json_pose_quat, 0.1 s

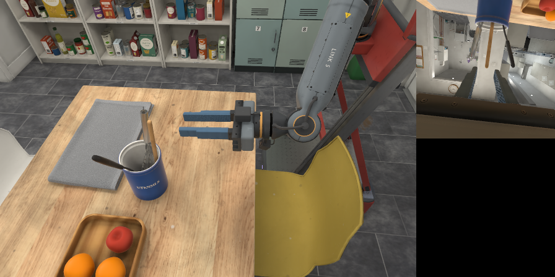R 584 612 299, 100 -1 -7, 1 100 1, 42. Camera 452 1080 779, 11 -66 -74, -99 -12 -4
{"arm": {"position": [0.584, 0.612, 0.299], "rotation": [0.681, 0.007, 0.732, 0.001], "gripper": 0.042}}

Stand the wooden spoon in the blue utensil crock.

{"done": true}
